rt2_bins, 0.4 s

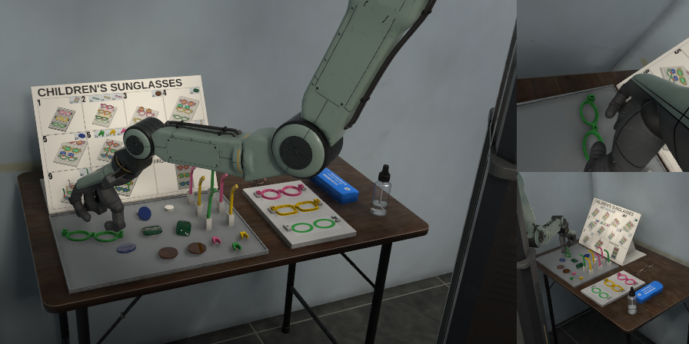R 672 -68 34, 0 1 -100, 98 -19 -1, 28, tips 22 24 128, 22 89 130, 8 52 89, -13 48 80. Base. Camera 8 897 722, 27 -86 -43, -94 -33 6

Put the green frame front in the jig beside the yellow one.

0 123 127 128 128 128 53 194 128 128 128 128 128 128 128 128 128 128 128 128 128 128 128
